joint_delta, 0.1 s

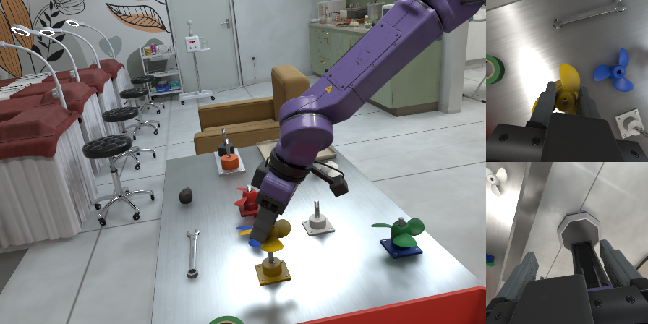R joints 142 0 67 78 113 104 -148, 417 78 1188, 0 0 -100, 0 -100 0, 94. L joints 157 46 -44 80 14 -35 -32, 415 727 959, 38 18 -91, 42 -91 0, 34. Torso joints 757. Camera -35 1147 1337, 70 -61 -37, -69 -72 -12

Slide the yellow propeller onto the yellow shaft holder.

L502512503497498503490494
